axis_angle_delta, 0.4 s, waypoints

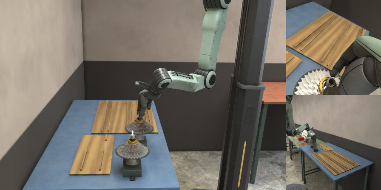R 430 190 178, 24 5 -97, 24 -97 1, 13, tips 18 33 149, 20 78 150, 8 52 89, -13 48 80. Base. Camera 298 1452 678, 9 -95 -30, -99 -10 2

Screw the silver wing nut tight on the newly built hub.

position: 0.1 0.0 0.0; rotation: 0.16 -0.64 -0.75 7.6; gripper: 0.0; thumb: 0.8 0.5 -0.1; index: 0.0 -0.1 -0.1; middle: 0.0 0.0 0.1; ring: 0.0 0.0 0.0
base: 0.0 0.0 0.0
